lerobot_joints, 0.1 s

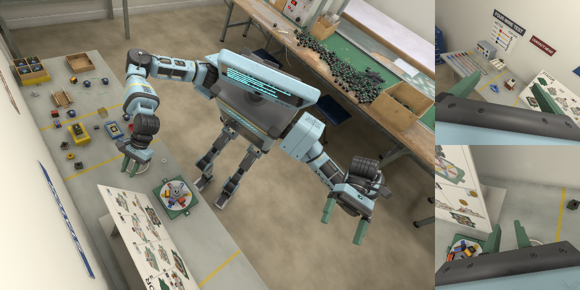R joints 135 42 -100 101 -107 67 55, 635 -185 139, 53 9 -84, 17 -98 0, 29. L joints 50 73 41 133 65 -93 -132, 426 478 387, 93 17 -32, 25 -94 22, 110. Torso joints 334. Base. Camera 878 191 968, -57 -20 -79, -59 77 23
{"right_j1.pos": 135.4, "right_j2.pos": 41.6, "right_j3.pos": -99.8, "right_j4.pos": 101.2, "right_j5.pos": -106.6, "right_j6.pos": 66.7, "right_j7.pos": 54.6, "right_grip.pos": 26, "left_j1.pos": 50.2, "left_j2.pos": 73.1, "left_j3.pos": 41.0, "left_j4.pos": 133.2, "left_j5.pos": 65.4, "left_j6.pos": -92.7, "left_j7.pos": -132.3, "left_grip.pos": 100, "t1.pos": 334.3, "forward.pos": 0.0, "left.pos": 0.0, "turn_left.pos": 0.0}

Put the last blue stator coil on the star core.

{"right_j1.pos": 136.8, "right_j2.pos": 46.4, "right_j3.pos": -99.3, "right_j4.pos": 98.9, "right_j5.pos": -103.7, "right_j6.pos": 67.0, "right_j7.pos": 48.6, "right_grip.pos": 26, "left_j1.pos": 50.3, "left_j2.pos": 73.3, "left_j3.pos": 40.9, "left_j4.pos": 133.1, "left_j5.pos": 65.6, "left_j6.pos": -92.7, "left_j7.pos": -132.2, "left_grip.pos": 100, "t1.pos": 333.6, "forward.pos": -0.1, "left.pos": -0.1, "turn_left.pos": 0.0}
